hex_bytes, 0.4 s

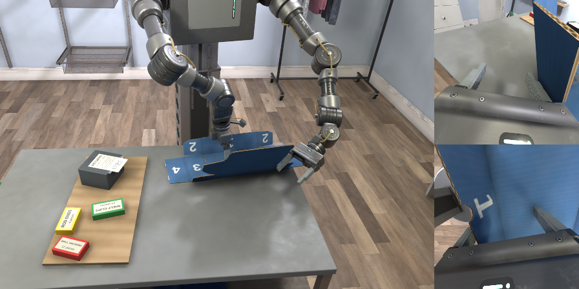R 51 861 1178, 7 100 3, 31 1 -95, 110. L 285 797 967, -71 42 -57, -63 0 78, 84. Base. Camera 876, 2 57 82, 100 -4 0

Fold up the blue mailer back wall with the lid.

8008008008008008000008FE9A677145E7839EF0018018007FD
